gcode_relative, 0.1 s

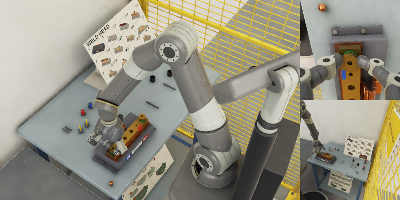R 471 -6 107, 0 0 -100, 97 -24 0, 21, tips 0 -24 175, 30 99 175, 0 21 177, -30 100 175. Camera -69 748 1446, 29 -59 -75, -89 -45 0

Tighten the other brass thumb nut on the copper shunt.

G91 G1 X-0.5 Y0.1 Z0.0 A0.0 B-0.1 C-5.6 S6.6
